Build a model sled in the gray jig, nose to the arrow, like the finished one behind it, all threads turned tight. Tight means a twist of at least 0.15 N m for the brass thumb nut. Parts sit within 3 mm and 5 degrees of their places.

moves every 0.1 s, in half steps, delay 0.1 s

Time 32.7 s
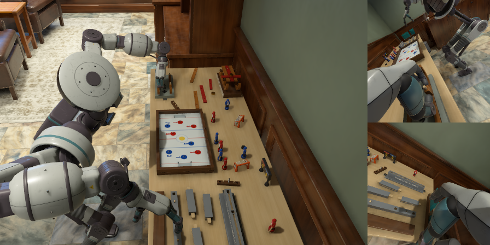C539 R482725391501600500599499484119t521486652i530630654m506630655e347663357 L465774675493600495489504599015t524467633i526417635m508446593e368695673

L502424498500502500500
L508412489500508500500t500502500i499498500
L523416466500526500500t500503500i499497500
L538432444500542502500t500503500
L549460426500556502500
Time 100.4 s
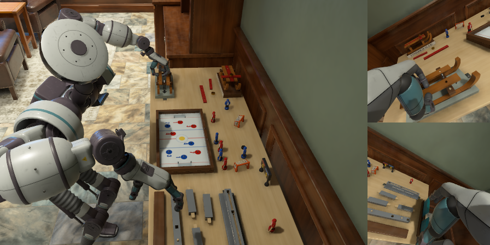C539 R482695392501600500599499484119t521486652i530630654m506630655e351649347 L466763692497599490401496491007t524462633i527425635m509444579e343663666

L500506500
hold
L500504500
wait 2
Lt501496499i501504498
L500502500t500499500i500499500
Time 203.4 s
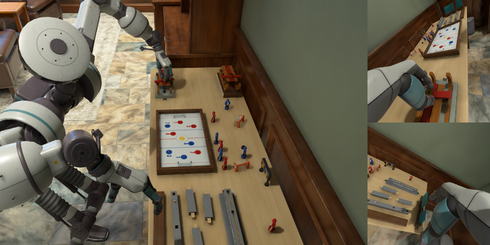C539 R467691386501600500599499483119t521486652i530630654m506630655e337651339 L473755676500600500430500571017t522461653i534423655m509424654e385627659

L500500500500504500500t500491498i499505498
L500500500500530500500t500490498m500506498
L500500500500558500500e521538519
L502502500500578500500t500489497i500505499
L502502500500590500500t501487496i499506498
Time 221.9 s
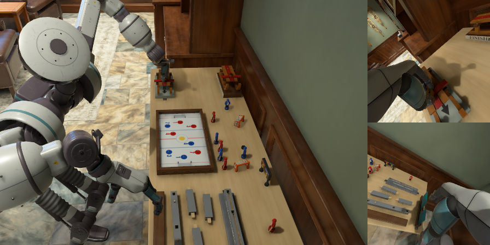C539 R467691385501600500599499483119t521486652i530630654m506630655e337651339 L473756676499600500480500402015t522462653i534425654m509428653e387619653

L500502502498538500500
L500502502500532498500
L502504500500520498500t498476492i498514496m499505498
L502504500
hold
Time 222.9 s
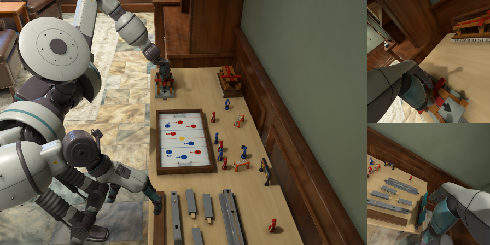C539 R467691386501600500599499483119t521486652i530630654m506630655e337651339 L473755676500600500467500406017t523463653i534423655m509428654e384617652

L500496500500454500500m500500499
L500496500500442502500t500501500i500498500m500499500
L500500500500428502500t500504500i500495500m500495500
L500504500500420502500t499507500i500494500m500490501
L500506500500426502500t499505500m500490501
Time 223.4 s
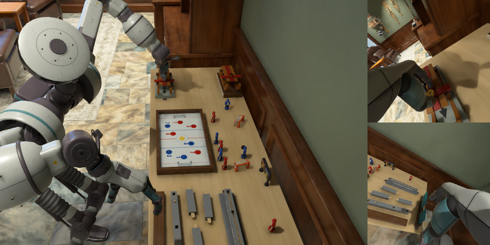C539 R467691385501600500599499483119t521486652i530630654m506630655e337650339 L473754676500600500520500402024t523466653i534419655m509425653e392622655

L500506500500438502500t498496500i500504500m500501501
L500504500500462502500t499492500i500507500m500504501
hold
Lt500499500i500507500m500505500
Li500507499m500506499
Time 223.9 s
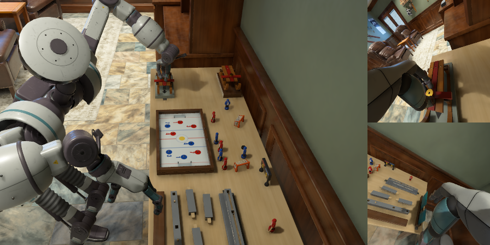C539 R467691386501600500599499483119t521486652i530630654m506630655e337651339 L473755676500600500555500416021t522464654i534423655m509423655e400629658

Li500507499
Li499501499m500502499
Lt501485496i499505498m500503498
Lt502474492i498510496m500508496
Lt503466488i497515495m499513494
Lt503469489i497516495
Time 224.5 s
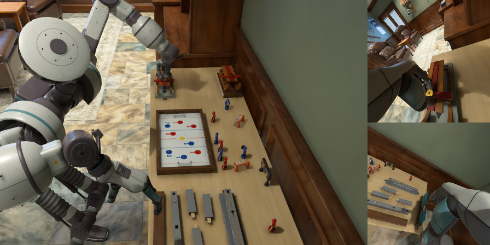C539 R467691386501600500599499483119t521486652i530630654m506630655e337651339 L473755676499600500555500416016t522463653i534427654m509427654e400629658

hold
hold
hold
hold
L500500500500512500500
L500500500500526500500
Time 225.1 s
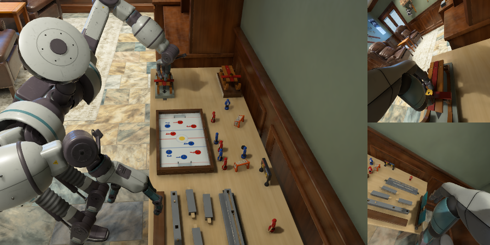C539 R467691386501600500599499483119t521486652i530630654m506630655e337651339 L473755676499600500554500416014t522462653i534428655m508427654e400629658

L498500500500536500500e477484495
L498500500500540498500
L500500500500540498500
L500500500500540500500
L500502500500536500500t498470489i496516493m500510495
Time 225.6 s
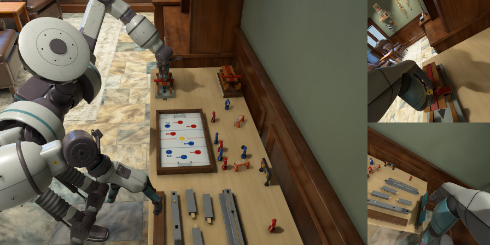C539 R467691386501600500599499483119t521486652i530630654m506630655e337651339 L473755676499600500519500402013t525462653i535426655m508430653e394624656

L500500500500530500500
L500500500498518500500
Lt496471489i497518493m500508496
hold
hold
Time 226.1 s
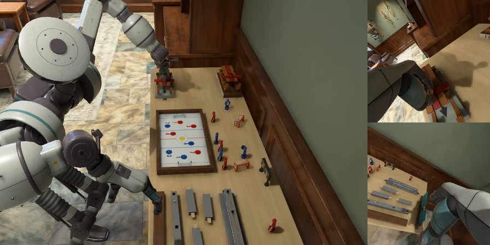C539 R467691386501600500599499483119t521486652i530630654m506630655e337651339 L473755676500600500505500400013t525461653i534425655m508430653e392621655

L500502500500512500500
L500502500500522500500
L500500500500526500500
L500500502500524500500t496472490
L500502502500514500500
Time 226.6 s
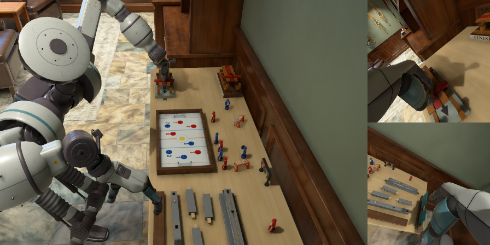C539 R467691386501600500599499483119t521486652i530630654m506630655e337651339 L473756676499600500490500400013t524461653i535425655m508430653e390620654

hold
hold
hold
L502500500500486500500t495476492i497515495m501505498
L502500500500470500500t494480494i497513496m501504499
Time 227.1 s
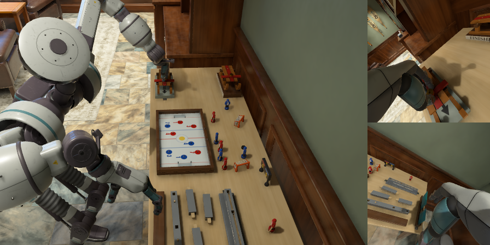C539 R467691386501600500599499483119t521486652i530630654m506630655e337651339 L473755676500600500491500400013t523461653i535426655m508430653e390620654

L504502499500460500500t495483495i497512496m501503499
L504500499500458500500t497485495i498511496
L502500500500464500500t500486496i498509497m500504498
L502500498500472500500t502487497m500504498
L502500498500484502500t504488497
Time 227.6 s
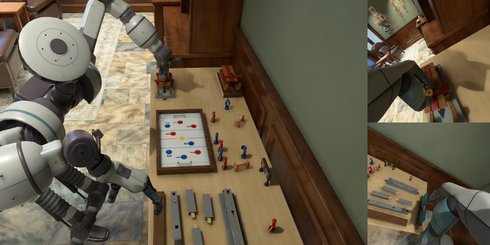C539 R467691386501600500599499483119t521486652i530630654m506630655e337650339 L474756676500600500523500403014t516461653i535427655m509427654e394624656

Lt504491498i498507498
L500500500t505493498i498506498m500503499
Lt505492498
Lt505490498i498507498m500504499
L498500500500504498500t505488497
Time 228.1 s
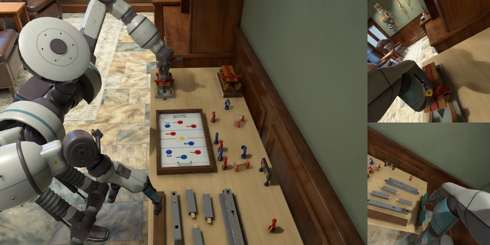C539 R467691386501600500599499483119t521486652i530630654m506630655e337651339 L474756676499600500527501404015t516463653i534427655m509427654e396625656

L498500500500508498500t506488497
L498500502500508500500i498507497
L498502502498506500500i498508497
L498502502
L498500500500500500500
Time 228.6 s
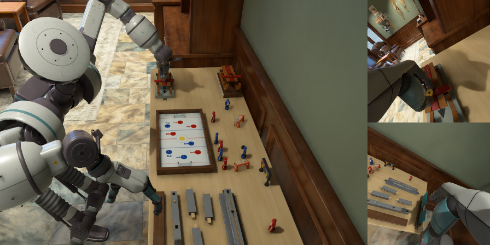C539 R467691386501600500599499483119t521486652i530630654m506630655e337651339 L473756676500600500521500402015t518463653i534427655m509428654e394624656

Lt506488498
hold
Lt505491498i499506498m500502499
L500500500500500500500t501497499i499502499m500501499
Lt499500500i500499500m500499500
Lt499501500
Li500499500m500499500
Lt500501500m500498500
Lt500503499i500497499m500496500
Lt502507499i500491499m500490500
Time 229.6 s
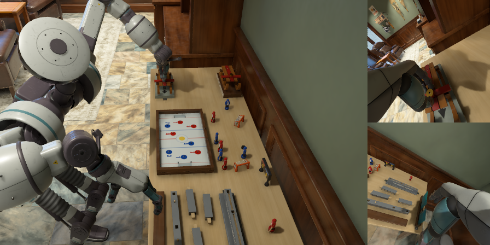C539 R467691386501600500599499483119t521486652i530630654m506630655e337651339 L473756676500600500521500402019t518465653i535425655m509426654e395624656

Lt503508500i500487499m500488500
Lt503505500i499491500m500491500
Lt502501501
Lt501498501i499500501
hold
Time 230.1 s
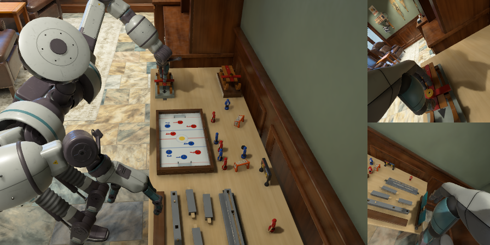C539 R467691386501600500599499483119t521486652i530630654m506630655e337651339 L473756676500600500521500402038t521472653i534413654m509414654e395624656

Li500501500
Li500501500
hold
L500494500
L500472500
L500448500
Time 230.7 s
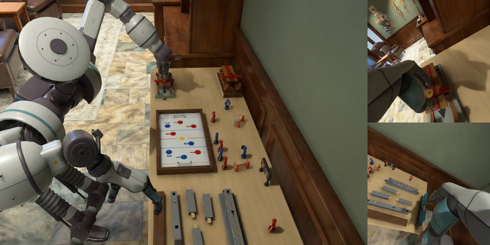C539 R467691386501600500599499483119t521486652i530630654m506630655e337651339 L473753676500600500521500402036t521470654i533414655m509413654e394622655

L495428493e466462477
L490420485
L482416474
L477418469
L479432469e447478484
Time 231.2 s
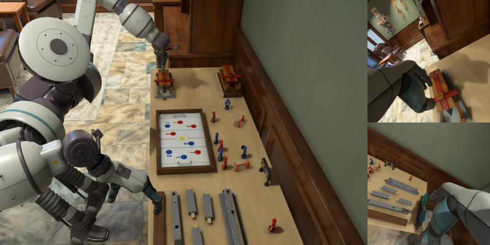C539 R467691386501600500599499483119t521486652i530630654m506630655e337651339 L470732671500600500521500402036t521470654i533414655m509413654e383609646

L484450476e448506506
L490476489e469512509
hold
hold
hold
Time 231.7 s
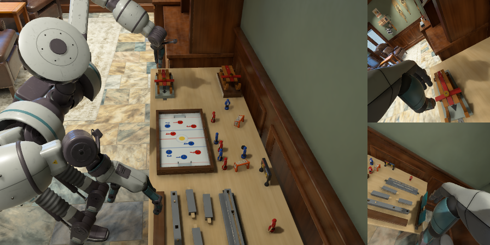C539 R467691386501600500599499483119t521486652i530630654m506630655e337651339 L467725668500600500521500402036t521470654i533414655m509413654e375610647

hold
hold
hold
hold
hold
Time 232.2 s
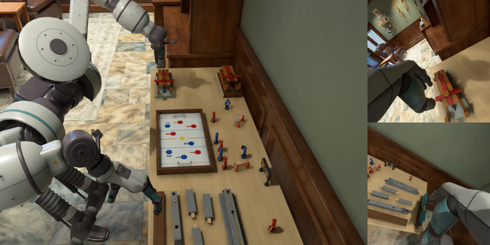C539 R467691386501600500599499483119t521486652i530630654m506630655e337651339 L467725668500600500521500402036t521470654i533414655m509413654e375610647

hold
hold
hold
hold
hold
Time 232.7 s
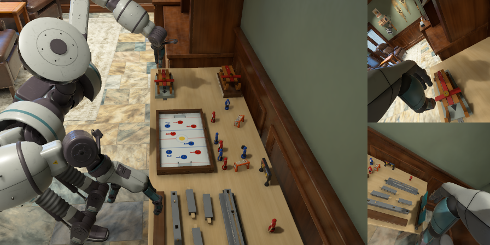C539 R467691386501600500599499483119t521486652i530630654m506630655e337651339 L467725668500600500521500402036t521470654i533414655m509413654e375610647

hold
hold
hold
hold
hold
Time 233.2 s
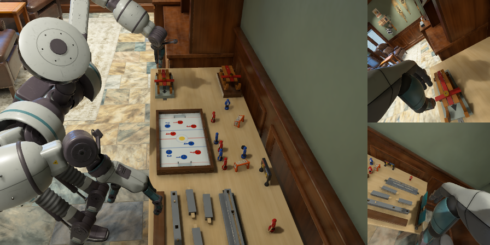C539 R467691386501600500599499483119t521486652i530630654m506630655e337651339 L467725668500600500521500402036t521470654i533414655m509413654e375610647

done
